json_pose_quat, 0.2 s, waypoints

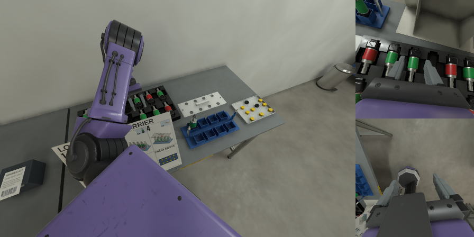R 459 -420 332, 0 0 -100, -33 -95 0, 94. L 328 489 119, -29 -61 -74, -90 43 -1, 51. Base. Head 38 56. Camera 106 43 668, 44 34 -83, 61 -79 0
{"right": {"position": [0.459, -0.420, 0.332], "rotation": [0.001, -0.986, 0.165, -0.002], "gripper": 0.094}, "left": {"position": [0.328, 0.489, 0.119], "rotation": [0.305, 0.494, -0.790, 0.197], "gripper": 0.051}, "base": [0.000, 0.000, 0.000], "head": [0.662, 0.977]}

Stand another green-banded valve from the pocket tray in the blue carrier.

{"right": {"rotation": [-0.002, -0.986, 0.164, -0.002]}, "left": {"position": [0.275, 0.558, 0.114], "rotation": [0.290, 0.497, -0.797, 0.182]}, "head": [0.660, 0.977]}
